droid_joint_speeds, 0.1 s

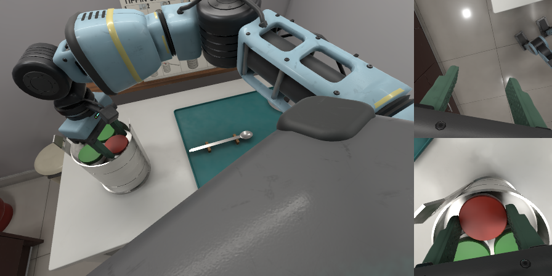R joints 120 9 -101 78 100 -89 -152, 514 -29 181, -9 -10 -99, -64 77 -2, 58. L joints 122 73 -74 126 -74 107 8, 368 339 318, 0 0 -100, -74 -67 0, 62. Torso joints 428. Base. Head -39 54. Camera 159 -46 568, 46 -37 -81, -63 -78 0

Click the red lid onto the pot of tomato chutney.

[-0.05, -0.01, -0.02, -0.03, -0.04, 0.04, -0.01, 0.58, 0.00, 0.00, 0.00, 0.00, 0.00, 0.00, 0.00, 0.43, 0.000, 0.000, 0.000, 0.00, 0.00, 0.00]
